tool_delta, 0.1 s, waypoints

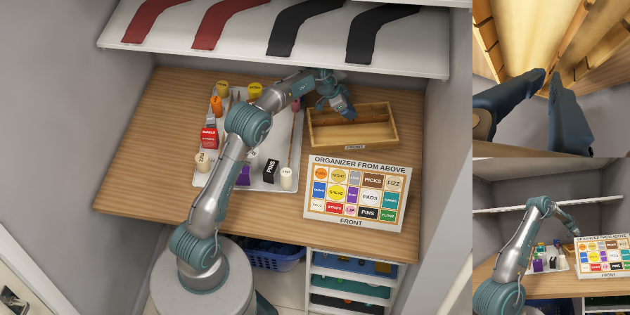R 285 1456 1293, 51 86 7, -11 -2 99, 12. Base. Camera 1526, -7 79 61, 100 9 0

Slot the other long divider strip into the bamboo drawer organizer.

R545493462483512467499 B501500500
